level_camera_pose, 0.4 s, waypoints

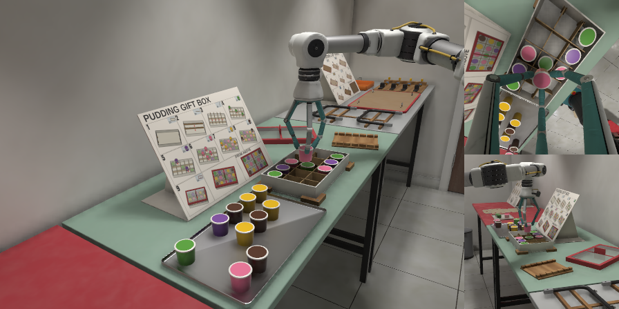R 209 370 979, -1 100 0, 82 0 -57, 40, tips 0 -25 199, 22 13 199, -24 14 199. Base. Camera 482, -1 37 93, 100 4 0
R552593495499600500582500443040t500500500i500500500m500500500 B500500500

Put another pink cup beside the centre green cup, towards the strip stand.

R563599512500600500582500443025t500508498i490494497m510494497
